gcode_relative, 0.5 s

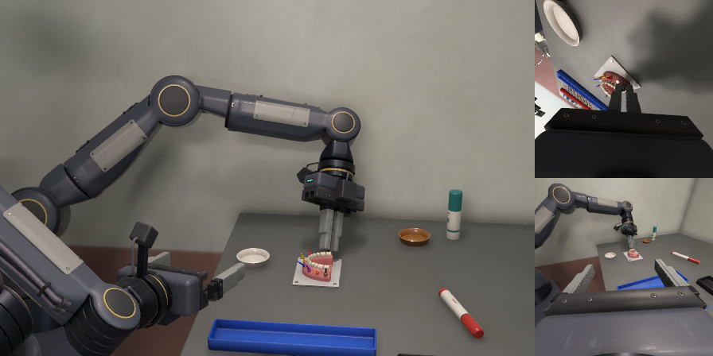R 374 -208 1006, 49 86 -14, 87 -49 6, 110. L 599 93 884, -17 -60 -78, 84 33 -44, 8. Camera 406 -1247 1537, 6 93 -36, 100 -7 -1

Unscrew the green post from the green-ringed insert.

T2 G91 G1 X-0.1 Y0.0 Z0.7 A4.7 B-33.8 C-46.5 S8.8
